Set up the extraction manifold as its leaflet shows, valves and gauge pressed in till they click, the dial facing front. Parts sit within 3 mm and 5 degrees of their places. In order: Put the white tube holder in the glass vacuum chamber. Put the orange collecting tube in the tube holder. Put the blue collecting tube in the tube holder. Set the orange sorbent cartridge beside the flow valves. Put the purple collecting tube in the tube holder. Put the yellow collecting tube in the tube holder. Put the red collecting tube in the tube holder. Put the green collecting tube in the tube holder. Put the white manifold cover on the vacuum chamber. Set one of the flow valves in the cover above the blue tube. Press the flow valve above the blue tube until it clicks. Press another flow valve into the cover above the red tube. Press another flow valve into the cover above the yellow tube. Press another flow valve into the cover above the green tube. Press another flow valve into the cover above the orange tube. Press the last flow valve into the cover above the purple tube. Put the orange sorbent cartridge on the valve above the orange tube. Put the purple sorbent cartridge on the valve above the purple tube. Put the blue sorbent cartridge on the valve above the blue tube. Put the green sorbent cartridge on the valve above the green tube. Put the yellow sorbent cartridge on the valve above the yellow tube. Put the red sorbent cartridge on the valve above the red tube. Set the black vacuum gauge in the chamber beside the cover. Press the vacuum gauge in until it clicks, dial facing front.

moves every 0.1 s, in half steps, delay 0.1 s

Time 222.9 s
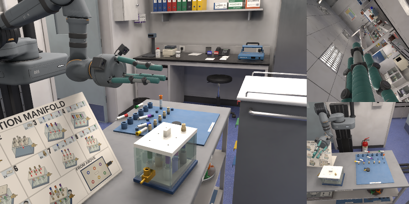C518 R502536428586500449499600498025e436477467

R514518512492484516500
R516522512488480522500
R516524516488478524500
R516522518488476524500
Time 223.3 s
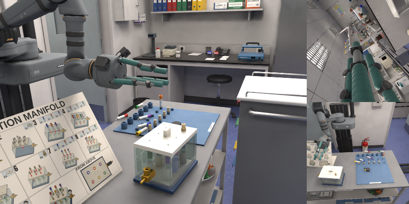C518 R505540431591508459487599490029e434476464

R516520516488476524500
R514520514488476526500
R514520514488476526500
R512520514488476524500
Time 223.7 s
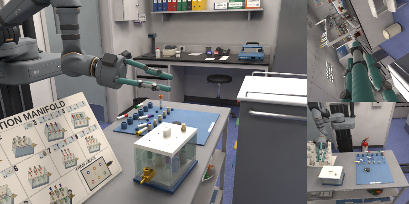C518 R509545434594522474472593477029e431471458

R512520514488476524500
R512518514488476524500
R512516512486476526500
R510518514486476526500
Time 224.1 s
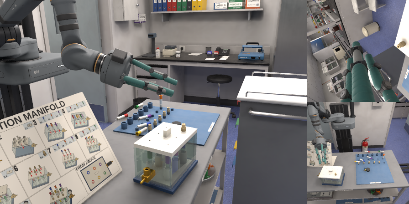C518 R512549437592537488461584463029e428466454

R510518512488476524500
R510518512488476524500
R508518512488476526500
R508518512488476526500
